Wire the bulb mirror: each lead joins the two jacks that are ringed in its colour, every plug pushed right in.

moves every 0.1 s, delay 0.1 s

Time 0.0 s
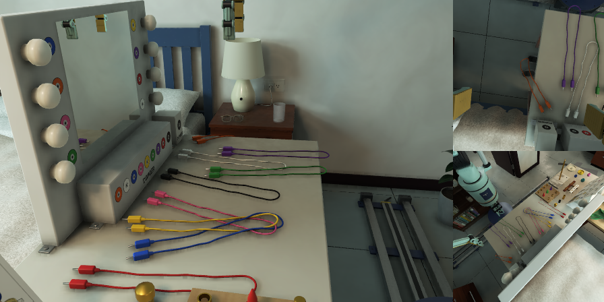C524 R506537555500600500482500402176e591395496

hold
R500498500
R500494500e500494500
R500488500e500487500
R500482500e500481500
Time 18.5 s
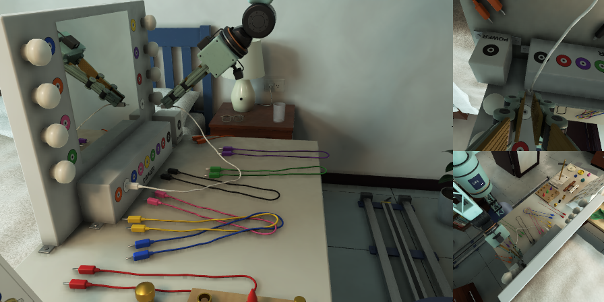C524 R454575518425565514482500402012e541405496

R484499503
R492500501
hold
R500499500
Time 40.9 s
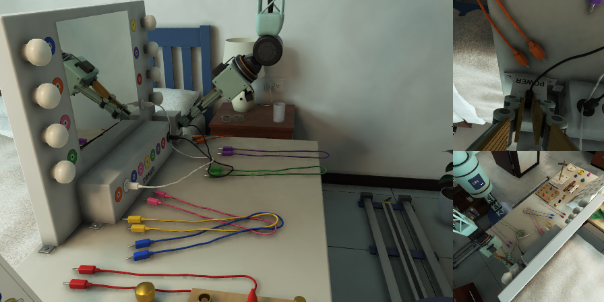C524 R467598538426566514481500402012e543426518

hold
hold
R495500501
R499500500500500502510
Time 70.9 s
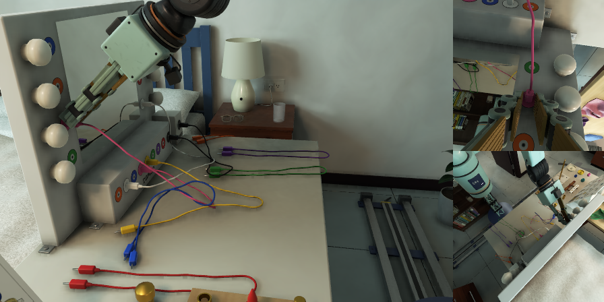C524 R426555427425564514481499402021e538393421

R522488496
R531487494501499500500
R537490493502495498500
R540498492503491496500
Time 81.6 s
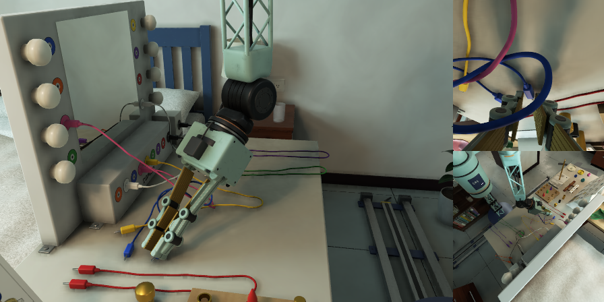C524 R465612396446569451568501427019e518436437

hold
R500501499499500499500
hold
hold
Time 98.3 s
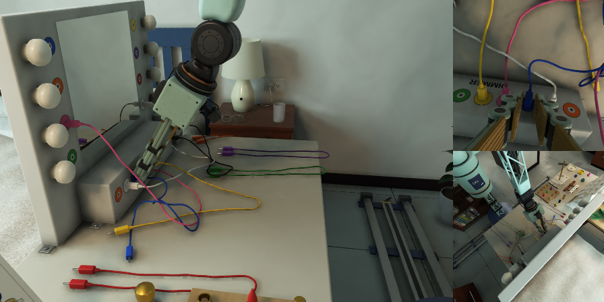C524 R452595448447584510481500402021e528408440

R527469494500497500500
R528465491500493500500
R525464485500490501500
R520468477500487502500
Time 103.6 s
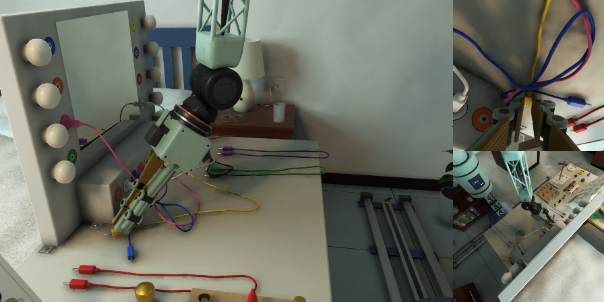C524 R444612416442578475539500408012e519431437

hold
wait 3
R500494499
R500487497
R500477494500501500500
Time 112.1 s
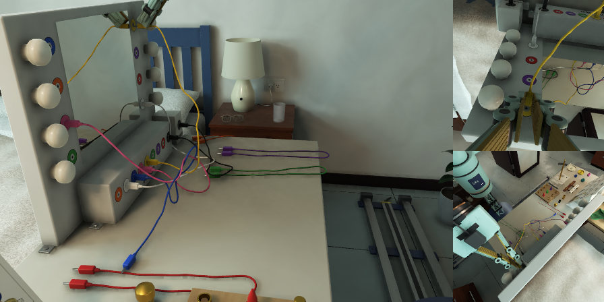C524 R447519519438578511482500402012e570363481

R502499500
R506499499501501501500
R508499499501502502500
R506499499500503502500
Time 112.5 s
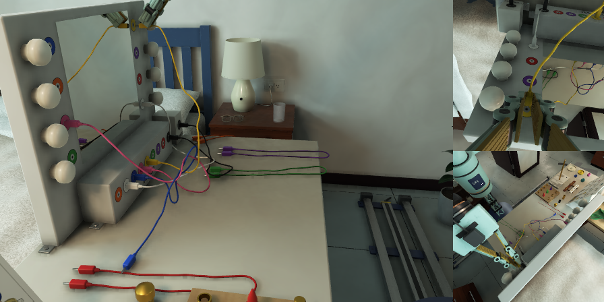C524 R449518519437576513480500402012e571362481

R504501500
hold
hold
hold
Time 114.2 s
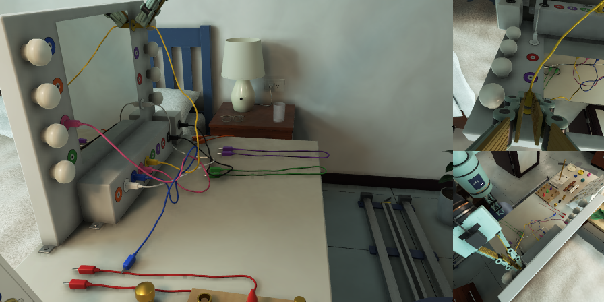C524 R445519520437576514479500402012e569363480

R496500501
R493500501
R491500502
R490500502501500501500
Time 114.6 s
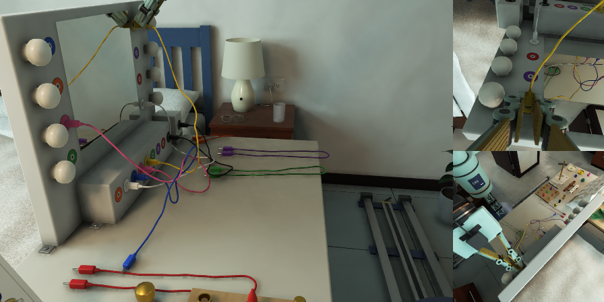C524 R444519520438577514478500402012e568364480

R488500503
R487500503
hold
hold
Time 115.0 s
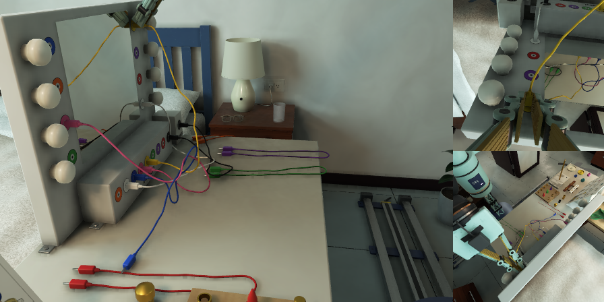C524 R443519520438577514478501402012e568365480

R495500502
R499500501500500502510
R500500501499500501509
hold
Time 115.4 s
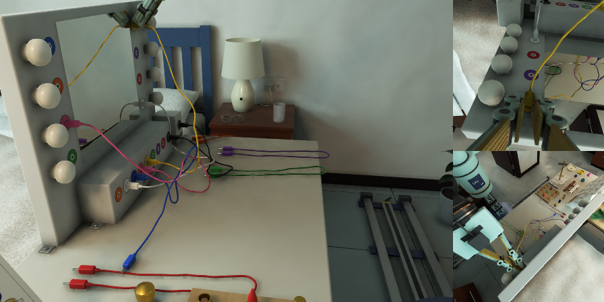C524 R443519520437576514479500402018e568364480

hold
R501499500
R506497498
R513493497
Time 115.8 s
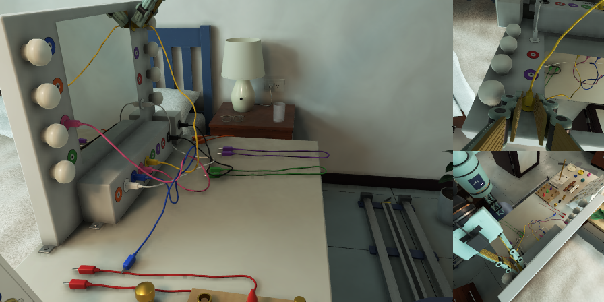C524 R444518520437576514479500402021e569364480

R524488495
R533487493
R540497489500497500500
R544509486500494500500
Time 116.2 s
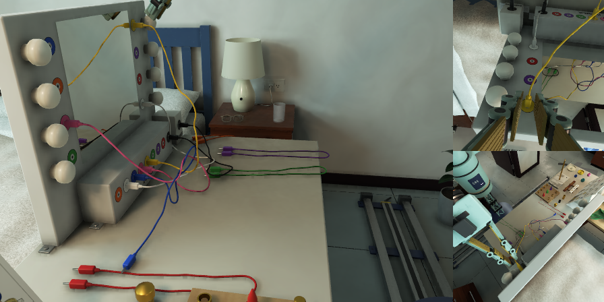C524 R457514517436576513480500402021e577356479

R546519484500492499500
R546524480500490499500
R541529474499487499500
R535531468498485498500
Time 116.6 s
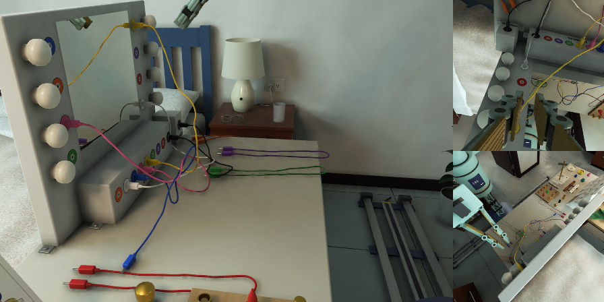C524 R476523508434575505494502400021e581354482

R526530459498484498500
R515529452499483498500
R505528449499482498500
R499526447498482499500
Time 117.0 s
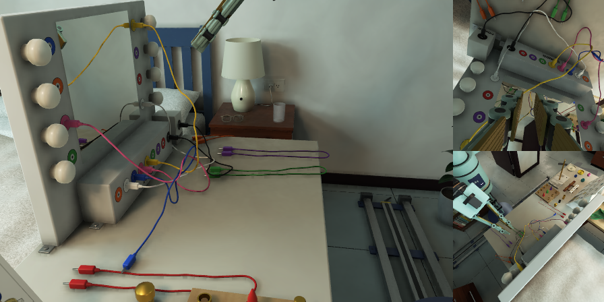C524 R484535489436576490518502402021e574359482

R497524447498483499500
R497525447499482499500
R496525447499481499500
R496524448498482499500
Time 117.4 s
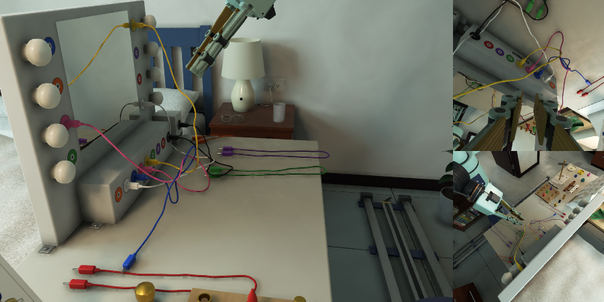C524 R482546464442577473544502410021e564367477

R496523448498482500500
R497524448499481500500
R497524448499482500500
R497524448499482500500
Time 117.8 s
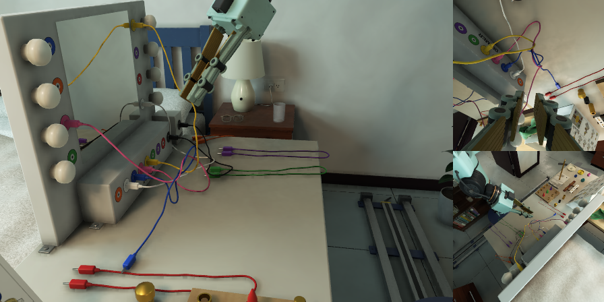C524 R480555444450577460564501423021e553376470

R497524448499482500500
R494525449499483500500
R491526450499483500500
R487527452499483499500
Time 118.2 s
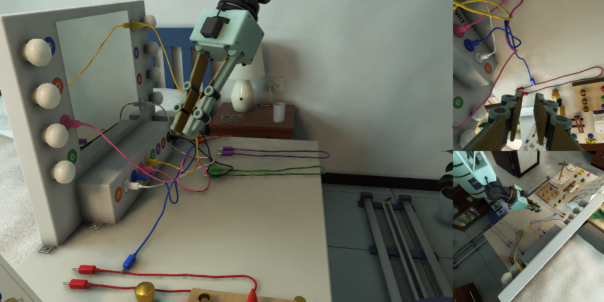C524 R478566422462577449581501442021e542387460

R482528456499484500500
R477530459499485500500
R472531463499486500500
R467532468499488501500
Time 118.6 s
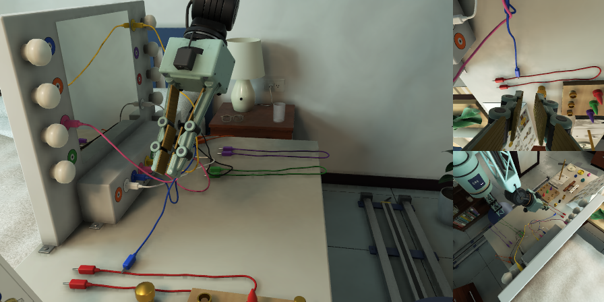C524 R468579404476577441592500462021e531403451

R466530473499490501500
R468527480500493501500
R475519486500496502500
R484512492499498502500
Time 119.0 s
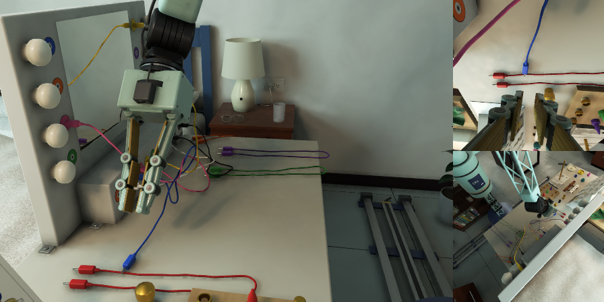C524 R455590395485577438597499474021e523420445

R492506497
hold
hold
hold
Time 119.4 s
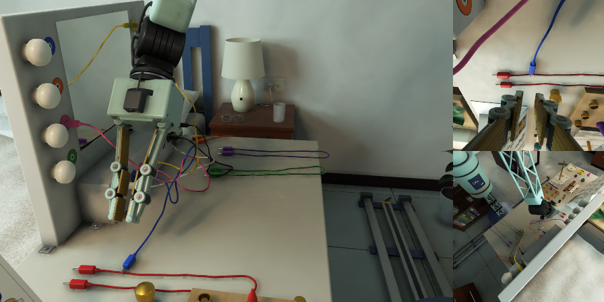C524 R453591394484577438597500475021e522422445

hold
hold
R500500501
hold
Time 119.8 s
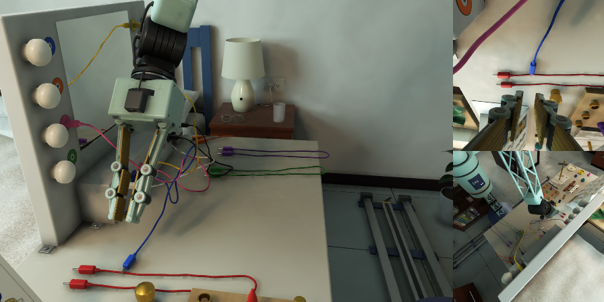C524 R453591394484577438597500475021e522422445

hold
hold
R500505501
R501511501
R502520502500501500500
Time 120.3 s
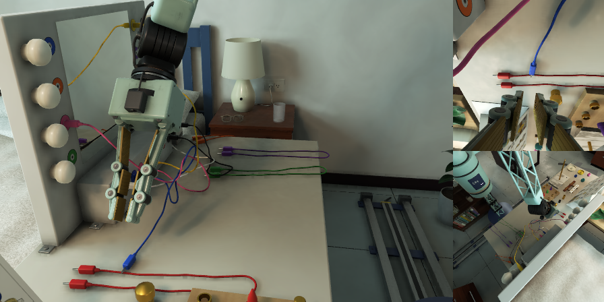C524 R453593395484577438597500475021e522424445

R502527501500502500500
R500528498
R498526494
R498521495501501501500
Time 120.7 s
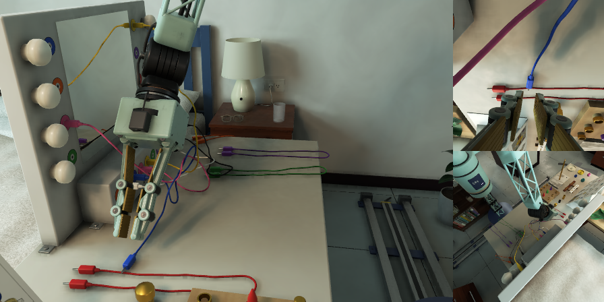C524 R453604394483576438596499473021e518434445

R500517498
R500511500
R500507500
R500505499
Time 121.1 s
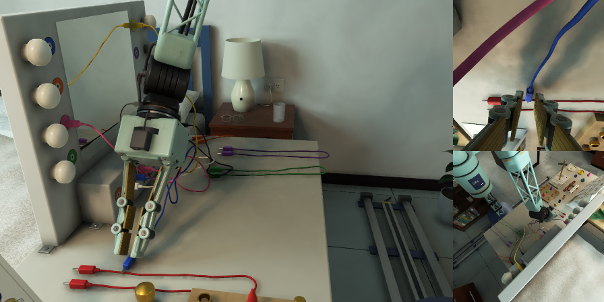C524 R453610393482577438596500473021e517438444

R500503499
R500501500
hold
R500500500500500500479
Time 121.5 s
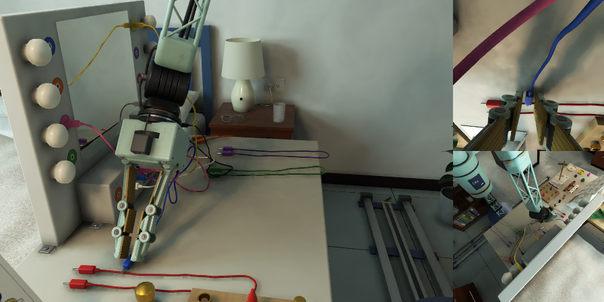C524 R453611393482577439596501472021e517439444

hold
R500500500
hold
hold
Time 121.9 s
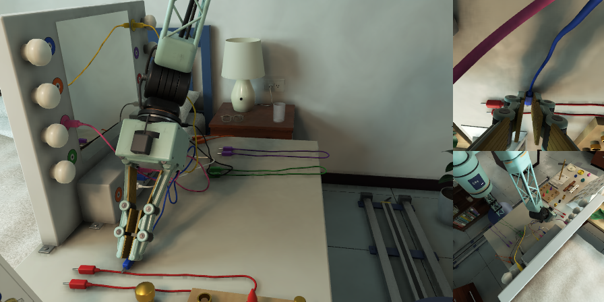C524 R453611393482577439596500473012e517439444

hold
R500493501
R501485502
R503473504
R503464504
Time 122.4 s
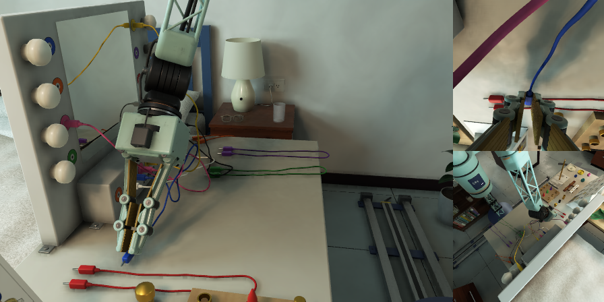C524 R453605394481577439596501472012e519433444

R506456503500505499500
R508452501500512499500
R510452500500516499500
R510455500500517499500
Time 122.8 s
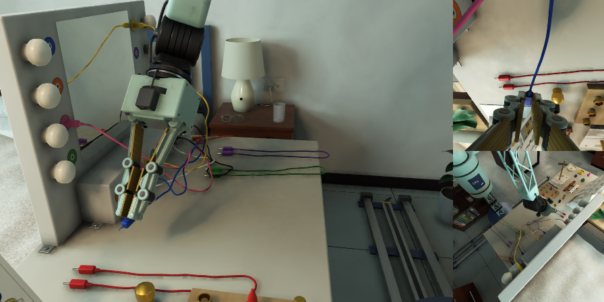C524 R456585395471577443590501456012e527411443

R508459501500517499500
R506462504500518500500
R504465507500518500500
R503468508500518499500
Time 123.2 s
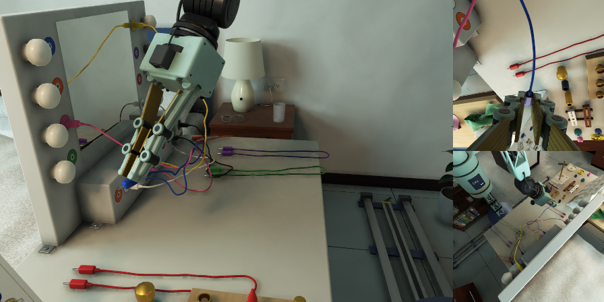C524 R459567397456576453574501433012e537392438

R502468510500518499500
R501469512501519500500
R499470514501519500500
R499471515501519500500
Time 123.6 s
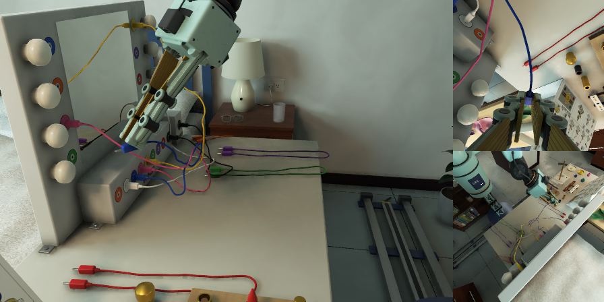C524 R460554402445576466553500415012e547378433

R499470517501519500500
R498469517501519500500
R498469517501519500500
R498470517502519500500
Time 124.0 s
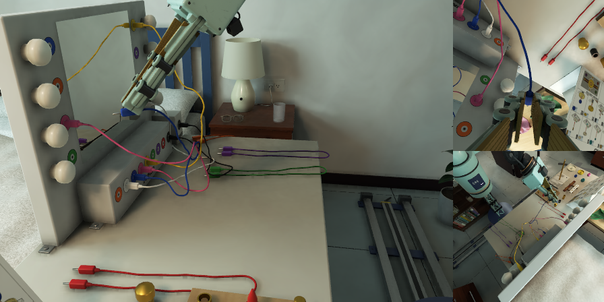C524 R460540410438576482527499404012e558367429

R496472516502518500500
R494475514501516500500
R491478512501514500500
R487482510501512500500
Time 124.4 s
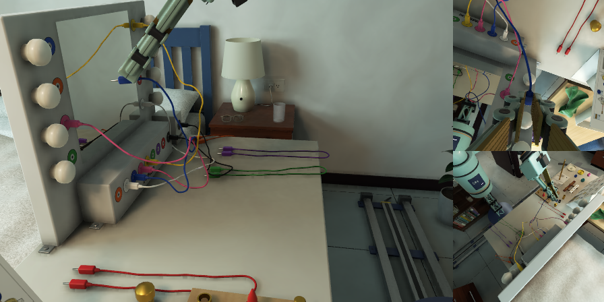C524 R458529416436577498503500400012e566359425

R484485507501510500500
R482487506501509501500
R482486506501509501500
R478488507501509501500
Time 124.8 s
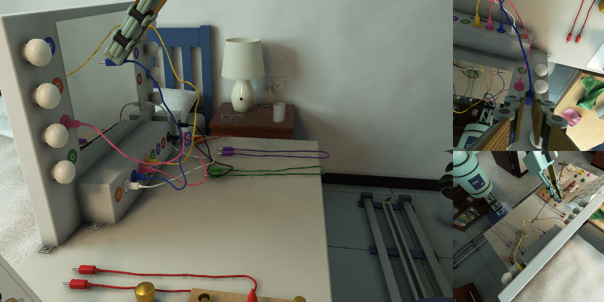C524 R451523419436577507489500401012e568358423

R473490507501508501500
R471492508501505501500
R471492509
R473494509500501501500
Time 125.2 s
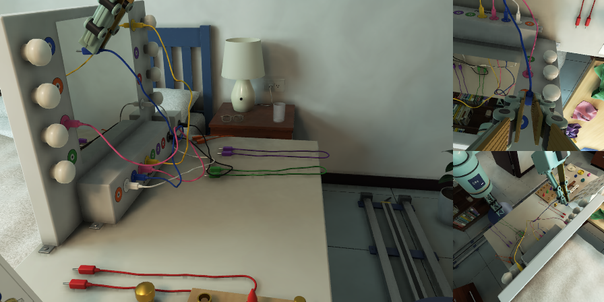C524 R439519423438577513482501402012e564361423

R478497508
R486497505
R493497502
hold
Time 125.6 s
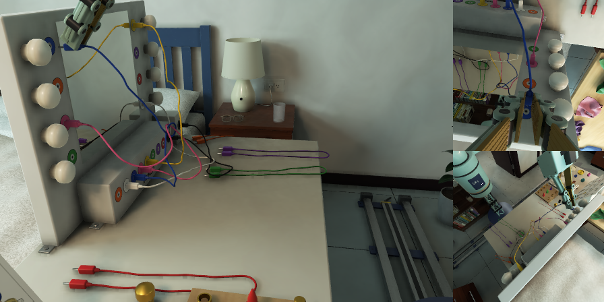C524 R432518425437577513481501402012e562364424

hold
hold
hold
R499500500
R497501500
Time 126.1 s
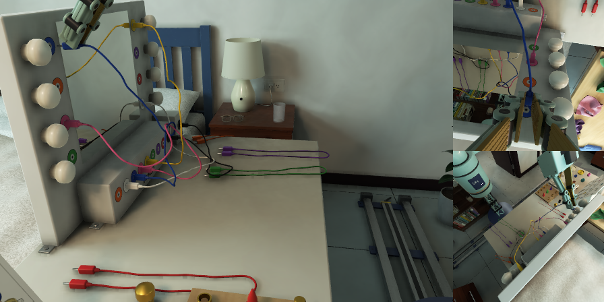C524 R432518425437576513481501402012e562364424

R496501501
R495500502500500501500
R494499501
R494500501
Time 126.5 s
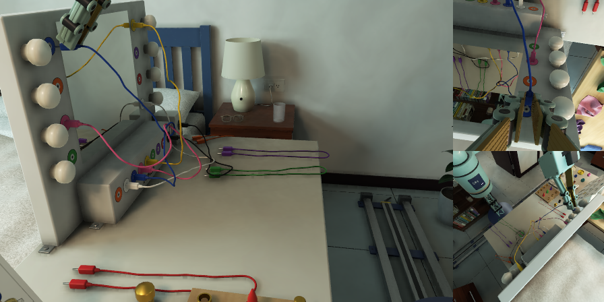C524 R431518426437576513481501402012e561365425

R494500501
R495499501
R495499501
R494500501
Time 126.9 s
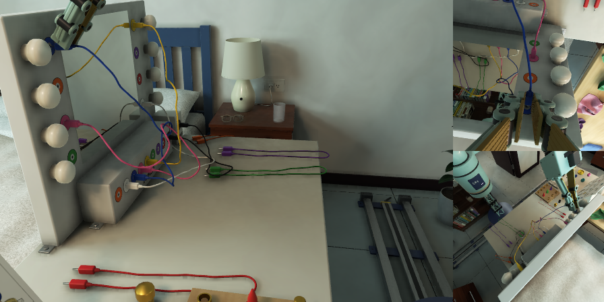C524 R428518426437576513481501402012e560366425

R494500501
R494499501
R493499501
R492499501
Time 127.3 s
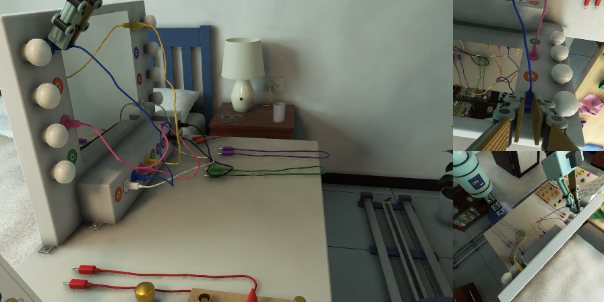C524 R426518426437576513481501402012e559367425

R491500501
R490500501
R491500501
hold
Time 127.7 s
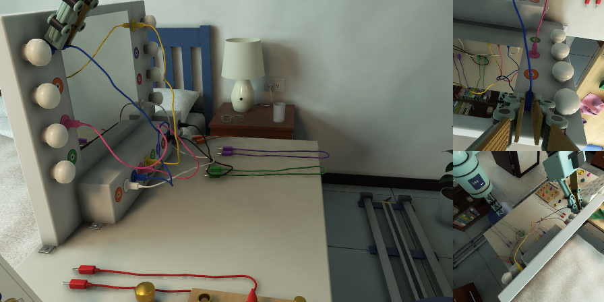C524 R425518427437577513481501402012e558367425

hold
R496499500
R500500500500500501510
R501499500500500501509
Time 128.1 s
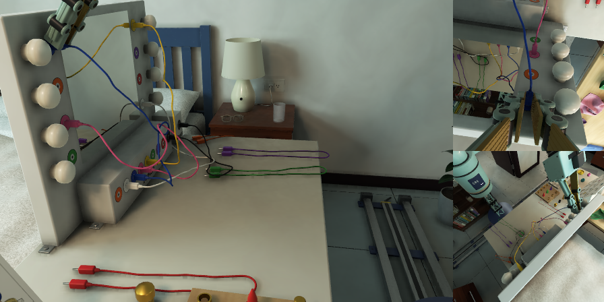C524 R425518427437576513481501402014e558367425

hold
R500500500
R501500499
R505497499
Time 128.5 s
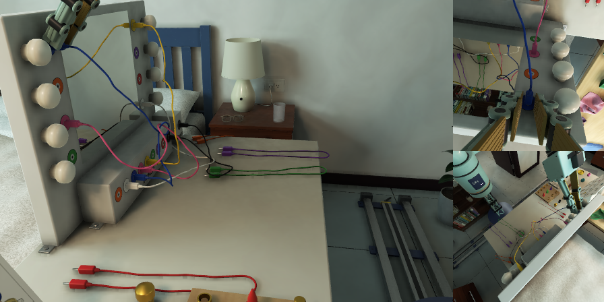C524 R425518427436576513481501402021e558367425

R512493498
R522488496
R531487494
R537494494500499500500
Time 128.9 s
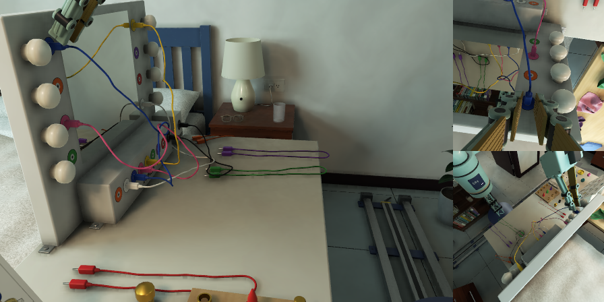C524 R432514425436576513481501402021e565360424

R538503495
R538511496500499500500
R540516496
R540519497500499500500
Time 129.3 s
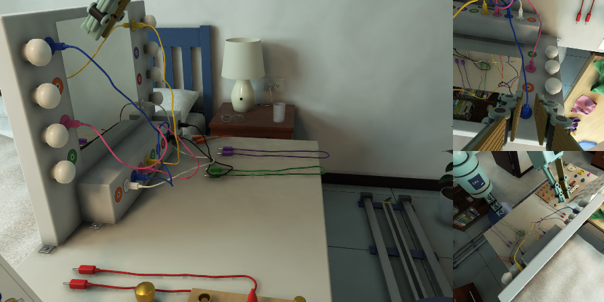C524 R449516423434575512483500401021e571355423

R543522500501498500500
R545525505501497500500
R543528512500497501500
R538531521500497501500
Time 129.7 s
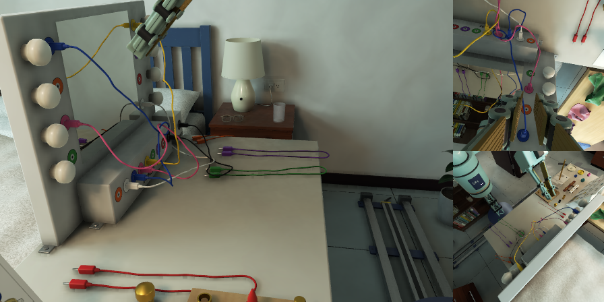C524 R468525423432573510487501401021e571356423

R531531530500497501500
R526531536500497501500
R522531539500497501500
R519530541500497501500
